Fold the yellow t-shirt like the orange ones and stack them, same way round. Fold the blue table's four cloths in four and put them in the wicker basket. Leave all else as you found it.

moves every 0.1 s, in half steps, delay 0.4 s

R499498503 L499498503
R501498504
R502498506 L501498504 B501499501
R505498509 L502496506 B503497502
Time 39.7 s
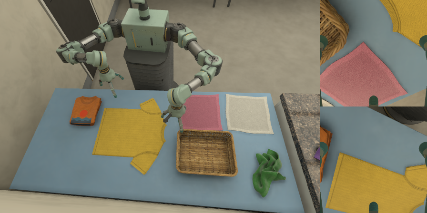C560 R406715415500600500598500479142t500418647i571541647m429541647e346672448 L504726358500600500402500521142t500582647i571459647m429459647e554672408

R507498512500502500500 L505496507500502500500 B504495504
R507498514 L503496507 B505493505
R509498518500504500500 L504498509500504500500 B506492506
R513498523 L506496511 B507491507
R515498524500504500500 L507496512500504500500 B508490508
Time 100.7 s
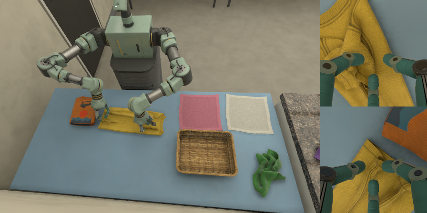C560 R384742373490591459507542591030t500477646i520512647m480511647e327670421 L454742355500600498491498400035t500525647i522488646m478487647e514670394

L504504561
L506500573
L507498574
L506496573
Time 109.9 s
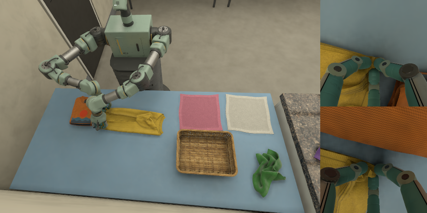C560 R384754396500600499534501594010t500481647i508504648m490505648e322680425 L381753362481597485425476438007t500509647i511494647m488494647e456684398

Rt500530482i463481463m537481466 L503506501t500478486i474516480m525514482
Rt500530480i461481459m539480462 L503504501t500468476i463523465m536520468
Rt500529481m538481463 Lt500466473i461524460m533520466
R501502504 Lm531520467
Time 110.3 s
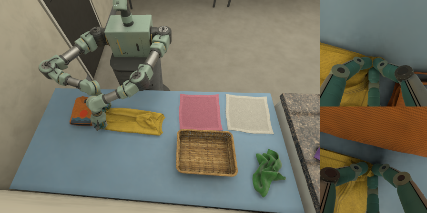C560 R384754396500600499534501594006t500483646i506501648m491503647e322680425 L381753362481597484425476438003t500507649i509494649m490495647e456684398

Rt500528482i461481460 L501504504
hold
R501504504
hold
hold
L501506504
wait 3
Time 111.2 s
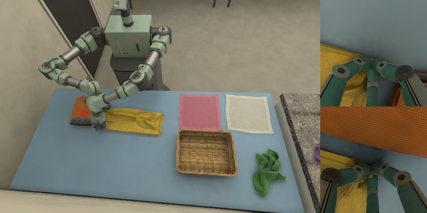C560 R384754396500600499534501594003t500486645i506500647m492502646e322680425 L381753361481597484425475438000t500506648i508494648m498497644e456684398

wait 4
R501502504
hold
hold
R501504504
hold
L501504504
hold
hold
R501490504 L503490503
R503474503 L505476502503500501500
R507456502 L509456501
R513440501 L515440499503500503500m531520468
R520430501 L519428499
R526424501 L525424499503500503500
R533418496 L533418496505500502500
R543416495 L543416495505500502500
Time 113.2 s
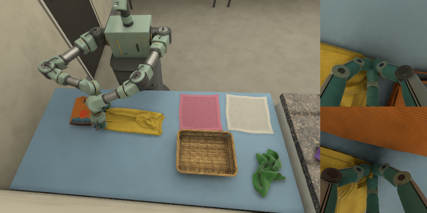C560 R384752396500600500535500594003t500486645i506500647m492502646e322679425 L381751361481597485425476438000t500506648i508494648m498497644e457682398

R552416491 L553416493505500502500
R561418492 L562418494505502502500
R569422491 L570420493505502502500
R574426492503500501500 L576424493505502502500
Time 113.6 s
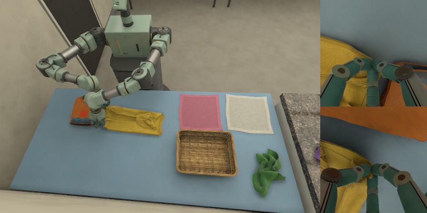C560 R388740396500600500534500594003t500486645i506500647m492502646e324672423 L384740361480597487426476438000t500506648i508494648m498497643e461675396

R582430491 L582430491505500502500
R586438489 L586438489505500502500
R588446490 L588448490505500502500
R588456489 L588456490503500503500
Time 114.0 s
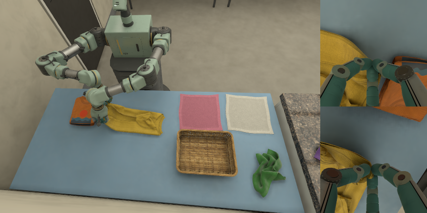C560 R396728394500600500534500594003t500486645i506500647m492502646e331664419 L393727359479597490426477437000t500506648i508494648m498497643e470667394

R586466489 L586466491505500502500
R582472491 L584472490
R577478490 L577478490505502502500
R570482493 L571482490
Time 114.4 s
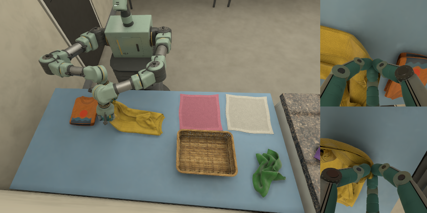C560 R409718392500600501534499594003t500486645i506500647m492502646e343658414 L406717357477597492426477437000t500506648i508494648m498497643e483660393

R561488492 L561488492
R551490494 L551490494503500501500
R533494496 L535494496
R517496500 L519496499
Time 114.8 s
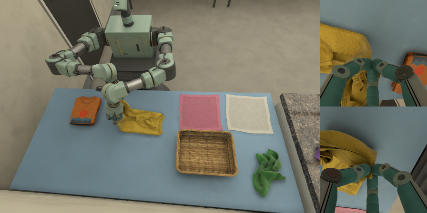C560 R422713390499600501534499594003t500486645i506500647m492502646e355654409 L419712355476597494426478436000t500506648i508494648m498497643e495658394

hold
hold
hold
hold
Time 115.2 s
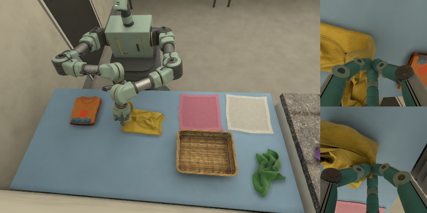C560 R431711389499600501534499594003t500486645i506500647m492502646e364653407 L428711354475597496426478436000t500506648i508494648m498497643e502658394

hold
hold
R499498503
hold
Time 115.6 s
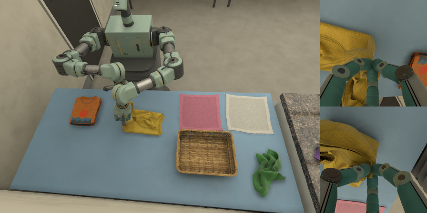C560 R432711389500600501534499594003t500486645i506500647m492502646e365653407 L429711353475597496426478436000t500506648i508494648m498497643e503658394

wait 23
R515498501 L515498501
R531500497 L532500499501500502500
R551502494499500498500 L552502496501500504500
R564506493 L566506492
R576510491497500497500 L576510491502500506500
R582514491497500497500 L582516491502500506500
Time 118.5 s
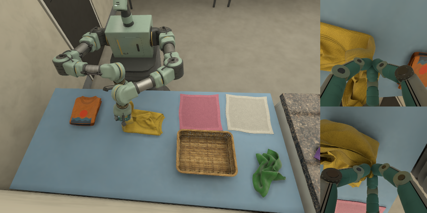C560 R432712389500600501534499594003t500486645i506500647m492502646e365653407 L429711353475597496426478436000t500506648i508494648m498497643e503658394

R586522489497500497500 L586522489503502507500
R588530489497500497500 L588530489503502507500
R590542490497500497500 L589540488503502507500
R590552490496500495500 L590552490503500507500
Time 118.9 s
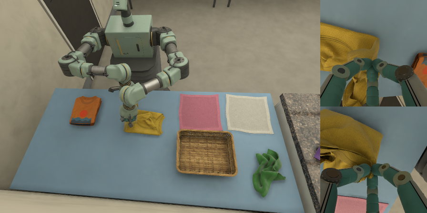C560 R441713387500600501534499594003t500486645i506500647m492502646e373654405 L438712352473596497427478436000t500506648i508494648m498497643e511659396

R586560491 L588560489502500506500
R580566491496500495500 L581566489502500506500
R573572494 L575570489502500506500
R566576494496500495500 L569576491503500507500
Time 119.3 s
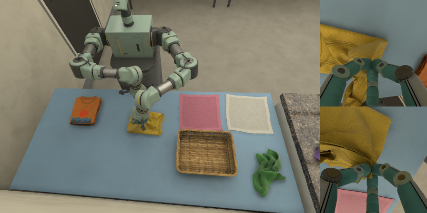C560 R455717385502600499534500594003t500486645i506500647m492502646e386658404 L452717350469595499427475436000t500506648i508494648m498497643e522663398

R558578495 L559576493503500507500
R550576496498500494500 L551576494
R541572495 L537572495502502506500
R531566497497500497500 L531568497
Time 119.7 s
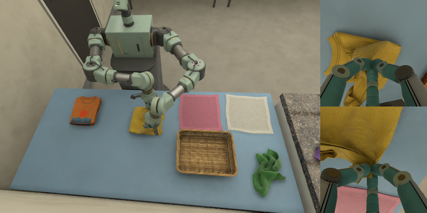C560 R469728382504600498534501594003t500486645i506500647m492502646e399665403 L465727347466594501428474436000t500506648i508494648m498497643e532671401

R523558498 L521560499501500504500
R517548500497500497500 L516550498501500504500
R509532501 L509532501
hold
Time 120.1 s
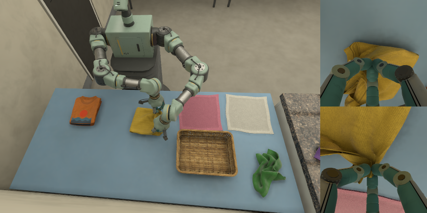C560 R478740381506600497535501594003t500486645i506500647m492502646e407675404 L474739346462592502429472436000t500506648i508494648m498497643e537679403

hold
hold
hold
R499498503 L499498503
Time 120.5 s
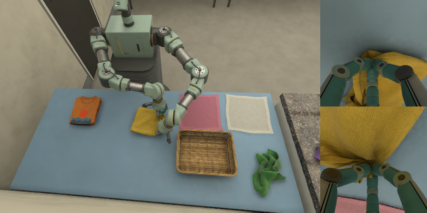C560 R481749381507600496535502594003t500486645i506500647m492502646e411681405 L478749345460592503429471435000t500506648i508494648m498497643e538685403

hold
L497498503
hold
hold
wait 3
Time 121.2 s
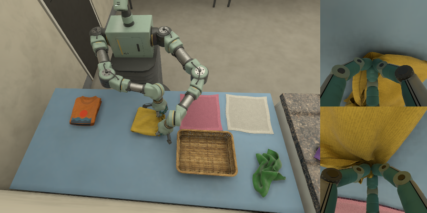C560 R482750380507600496535502594003t500486645i506500647m492502646e411681405 L478749345460591503429471436000t500506648i508494648m498497643e538685403

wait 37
R495488504501500502500 L496488501
R491478504501500504500 L494480502501500502500
R485466506502500506500 L493470503
R481460505502500506500 L489464504500500504500
R475458507502500506500 L484462504500500504500
R469460507503500507500 L481464505500500506500
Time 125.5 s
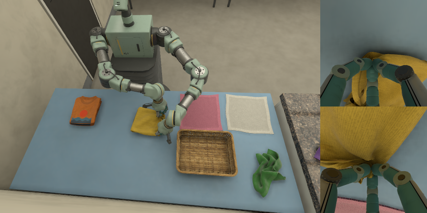C560 R481749381507600496535502594003t500486645i506500647m492502646e411681405 L478749345460591503429471436000t500506648i508494648m498497643e538685403

R460464508503500507500 L472470506500500506500
R454470509504500509500 L466476506500500506500
R446478510504500509500 L462482508500500506500
R444484510504500509500 L462488508502500506500
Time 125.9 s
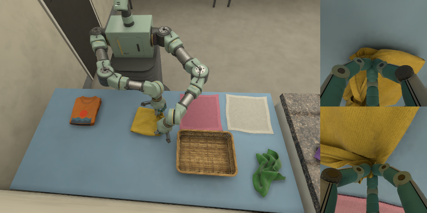C560 R479744381503600497535502594003t500486645i506500647m492502646e410677405 L476744345458591503430470435000t500506648i508494648m498497643e538683403

R456494508502500510500 L472498506502500506500
R475502507501500508500 L487508505500500506500
R493518505503500507500 L501520502500500506500
R505530502503500507500 L510530503
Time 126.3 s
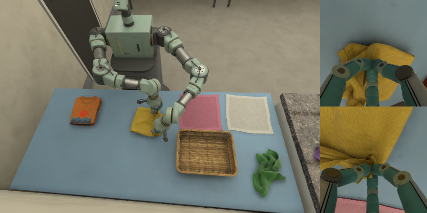C560 R471740382499600499534502594003t500486645i506500647m492502646e406672404 L471741346455589504431467435000t500506648i508494648m498497643e537682403

R513538501503500507500 L511532502500500504500
R515536501 L511532502
R513526501 L509520501
hold
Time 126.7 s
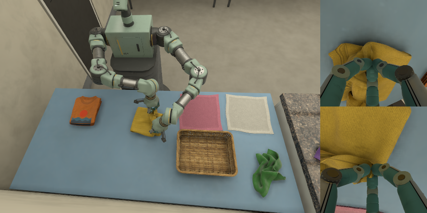C560 R467741383494600500534502594003t500486645i506500647m492502646e404671403 L469742346452587504432466435000t500505648i508494648m498496643e536684403

L501502502500500500500
hold
hold
hold
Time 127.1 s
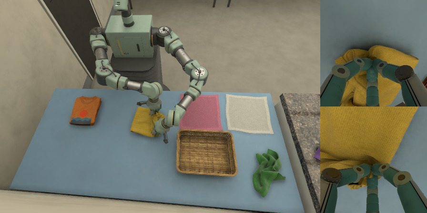C560 R470746383491600501534502594003t500486645i506500647m492502646e409675404 L471747346450587504433465435000t500505648i508494648m498496643e537687403

R504496500499500498500 L503496503
R513496500498500494500 L508494504
R523496498499500492500 L513494501
R531498497498500488500 L518494502
R533502498500500487500 L520498501
R533506498499500485500 L520500501
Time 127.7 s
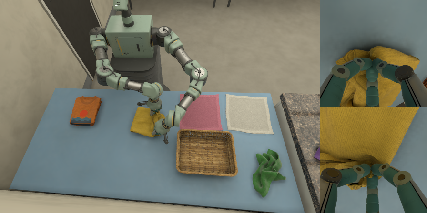C560 R470747383491600501534502594003t500486645i506500647m492502646e409675405 L471748346450587504433465435000t500505648i508494648m498496643e537688403

R529508498500500487500 L517504500
R525508497498500490500 L513506501
R515506499499500492500 L509504501
R507502502
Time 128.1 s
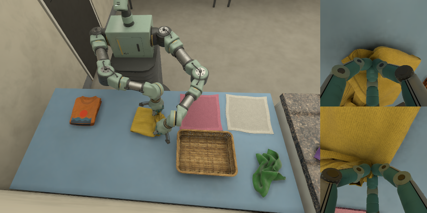C560 R475747382497600500534501594003t500486645i506500647m492502646e411677405 L474747346450587504433465435000t500505648i508494648m498496643e538688404

hold
hold
hold
hold
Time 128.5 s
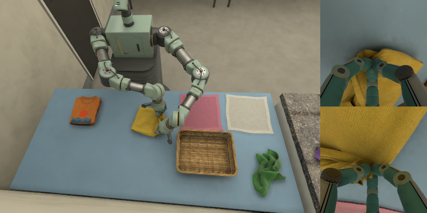C560 R479748381502600500534499594003t500486645i506500647m492502646e412679405 L476749345450587505433465435000t500505648i508494648m498496643e539688405

hold
L497496503
hold
L497494503
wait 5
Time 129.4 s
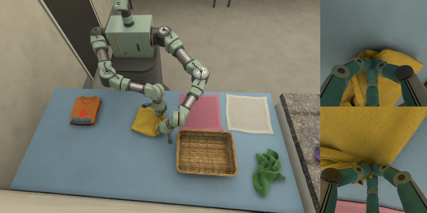C560 R480748381504600500534499594003t500486645i506500647m492502646e412680405 L477749345450587504433465435000t500505648i508494648m498496643e539688405

Rt500526483i463482463m536482466 L499498503499500498500t500469476i463523463m528519471
R499498503499500498500t500515491i477490480m523489482 L499498503500500496500t500484487i477515480m515511486
R499498503497500497500t500500499i501504495m501502496 L499498503499500492500t500506497i499502495m494499500
R499498503496500495500t500491502i513511499m489509500 L499498503498500490500t500517499i512495499m482492503
R499498503496500495500t500489503i514512500m486509501 L500498504498500490500t500517500i513493500m479489505
R499498503498500494500t500489503i514511502m486509502 L500496504500500487500
R501498502497500493500t500496501i506504501m494504501e492518496 L501496504499500485500t500504501i505497501m493496502
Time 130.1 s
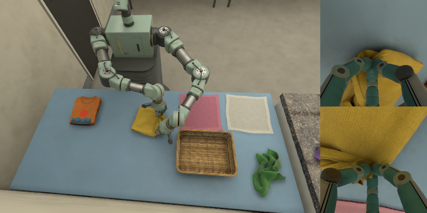C560 R480748381504600500534499594003t500486645i507500647m492502646e412680405 L477748345451587504432465435000t500506647i508494648m498497643e539688405

R501498504497500493500t500500499i501500500m499501500 L503496501499500485500m499500500
R507498502497500493500t500503499 L509496501498500484500t500499500
R515496501495500493500t500507497i493496497m507496497 L515494501498500484500
R523494500495500491500t500511496i487493494m512492494 L522492500498500484500
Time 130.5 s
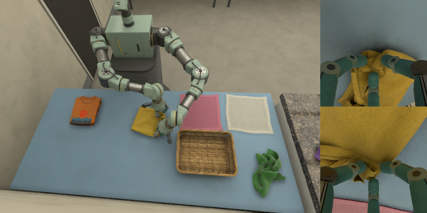C560 R480749381506600498535500594029t500477647i519511646m481511646e410680405 L477749345455589504431468435029t500523646i519489647m481489646e538686404

R529492502495500491500t500513495i484491492m516491492 L524492502500500483500
R522490502496500491500t500495502i505502502m496502502 L520488501500500483500
R514486503497500493500i510505505m491505505 L515484501498500484500
R504476505497500493500t500488504i513507506m488507506 L510476503499500485500
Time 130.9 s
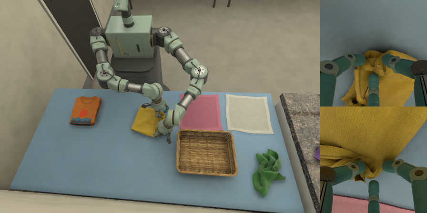C560 R481749381510599496535500594029t500478646i519511646m480512646e408682404 L478749345463593503428474436031t500523647i520488647m480488647e537684403

R500466506495500493500t500496502i505503503m495503503 L508466504499500485500
R496456508495500493500i501501501m498501501 L505456507500500487500
R495452508t500501500 L503452507500500487500
R492454507498500494500 L500452506498500490500
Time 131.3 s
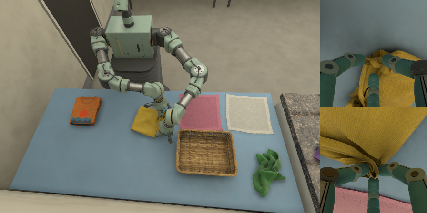C560 R485748381514599494535500594020t500481645i515509644m485509644e410683404 L482748345472596503426480436031t500523647i520488647m480489647e536681403

R492458507 L500458504499500492500
R493470505 L500470504
R496482506499500498500
R497492503
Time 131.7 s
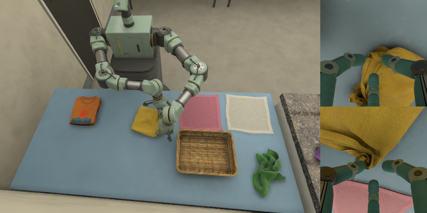C560 R486742381518598492535501594031t500476647i520512647m480512647e407680404 L484742345479598502425485436031t500523647i520488647m480489647e536676402

hold
hold
R487496505500496500500t500497500i502501500m498501500 L499494503499494498500t500503500i502499500m498498500
R475494507498490501500 L501494502501488497500
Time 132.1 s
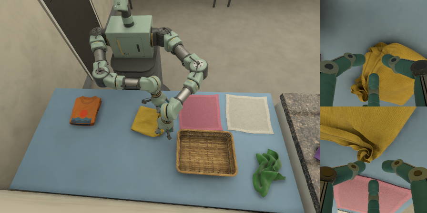C560 R485737382520598491535501594030t500477647i520512647m480512647e405677403 L484737346482598502424487436031t500523647i520488647m480489647e535672402

R462492508499486503500 L503492503501480497500
R456492508499482503500 L503492503502476499500
R452492508499480503500 L504492505502474499500
R447492507499478503500 L504490505502472499500
R444492504499474503500 L505490507504468499500
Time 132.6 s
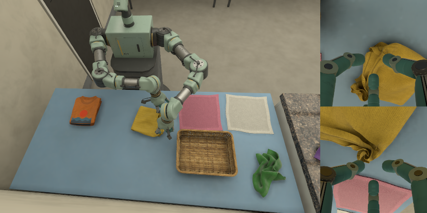C560 R484737382520598492533501594033t500475647i521512647m479512647e403677403 L484737345483598501426488434034t500525647i521488647m479487647e535672402

R439492502499472503500 L504490509504466499500
R436492500497470503500 L504490511504462499500
R435490499497470503500 L503492514503460497500
R435492497498468505500 L503492514503458497500
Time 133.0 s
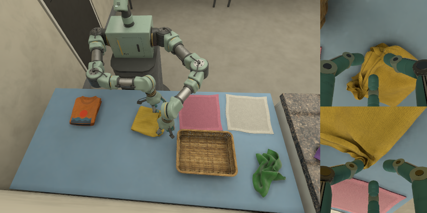C560 R477736383519598493523503597035t500474647i522513647m478513647e396675402 L485736346483599500435489425036t500526647i522487647m478487647e536672403

R434492495498468505500 L503492518503458497500
R433496491500466504500 L501492521504456499500
R430496486498464505500 L500494528504454499500
R428498478498462505500 L496494540504452499500
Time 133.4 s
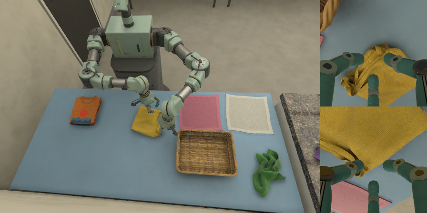C560 R467735383519598494507504600035t500474647i522513647m478513647e387673401 L486735347484599499452491413036t500526647i522487647m478487647e538671404

R425498471498462505500 L494496551503452497500
R421500461497462503500 L490496566503450497500
R419500456497462503500 L484496577506450498500
R422500450497460503500 L480496582506448498500
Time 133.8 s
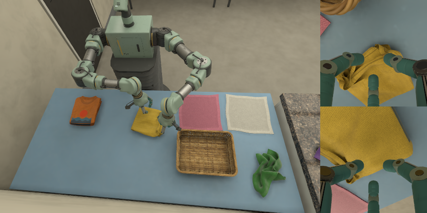C560 R457735381517598497489505599035t500474647i522513647m478513647e379671401 L487734349486599497474494404036t500526647i522487647m478487647e540671406

R429500448498460505500 L474496585506448498500
R438502449498460505500 L470496580506448498500
R451502450496460506500 L465496573506448498500
R465502453496458506500 L458496559506448498500
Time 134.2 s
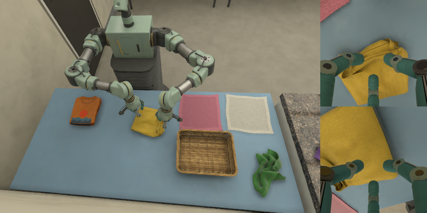C560 R445735376515599499468506595035t500474647i522513647m478513647e370670402 L486734358488599496500496400036t500526647i522487647m478487647e545671409

R479504456496458506500 L452498548506448498500
R492506460498458505500 L442500539506448498500
R499508462498460505500 L434502533506448498500
R504508464497460503500 L425506533505448496500
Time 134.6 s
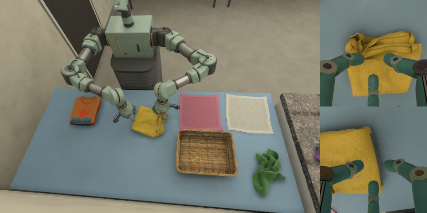C560 R434735367513599501448506585035t500474647i522513647m478513647e366669403 L482734371490599495528498404036t500526647i522487647m478487647e547672410

R504510466495462504500 L420506532505450496500
R507510472495462504500 L418508531503450497500
R507510478497462503500 L421508528504452499500
R505508485497464503500 L427508523504452499500
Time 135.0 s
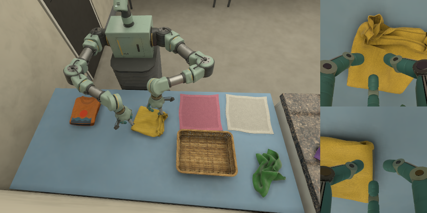C560 R432736361510600502432505573035t500474647i522513647m478513647e371668403 L475734377493600496551500414036t500526647i522487647m478487647e543673407

R504506492498466505500 L434508518504454499500
R503504497497466503500 L442508515504456499500
R503502501497468503500 L447508513504458499500
R501502502497468503500 L452508509504460499500
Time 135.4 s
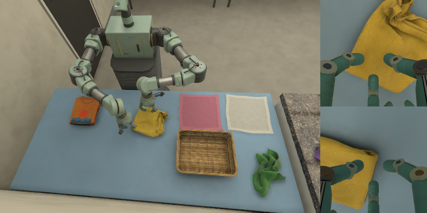C560 R433739355507600502416505555035t500474647i522513647m478513647e377670402 L461736382496600496575501434036t500526647i522487647m478487647e532675400

R500502504497470503500 L456508508504462499500
R499502503497472503500 L462510506504464499500
R501502502497474503500 L463508505502468499500
R501502504499478503500 L468508501502470499500
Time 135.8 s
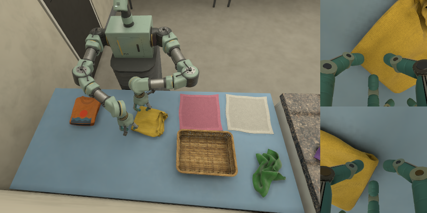C560 R433740354505600502408503540035t500474647i522513647m478513647e381670401 L453737385498600498588501452036t500526647i522487647m478487647e522678396

R501500504499480503500 L471508502502472499500
R500500504499482503500 L475506501502476499500
R500498504499484503500 L479504501501480497500
R499498503499488503500 L485502501499486498500
